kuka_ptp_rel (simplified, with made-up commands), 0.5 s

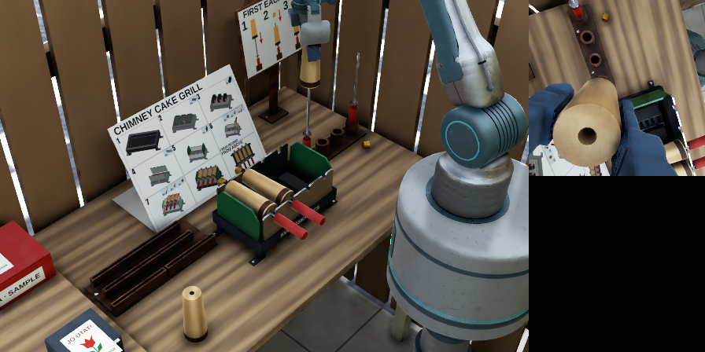R joints 31 31 95 -9 60 -60, 485 -306 382, -15 -6 -99, -55 83 3, 42. Torso joints 318. Base. Camera -3 1202 1325, 29 -70 -65, -92 -38 0

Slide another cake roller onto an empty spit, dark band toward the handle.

PTP_REL {A1 -0.04, A2 6.63, A3 2.85, A4 -1.06, A5 -9.35, A6 1.87}
GRIP(31.5)
